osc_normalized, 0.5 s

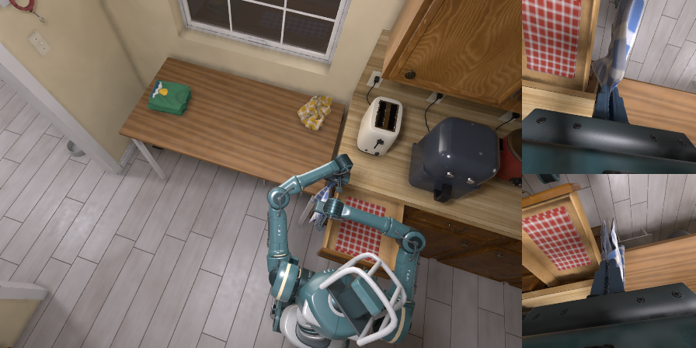R 374 127 1074, 25 1 -97, -1 100 1, 4. L 512 131 1065, -5 0 -100, -2 100 0, 4. Base. Camera -85 291 2278, 40 12 -91, 34 -94 2

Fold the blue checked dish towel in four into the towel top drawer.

[-0.008, 0.014, -0.376, -0.005, 0.024, -0.014, 0.90, -0.011, 0.004, -0.375, -0.001, 0.006, -0.022, 0.96, 0.000, 0.000, 0.000]
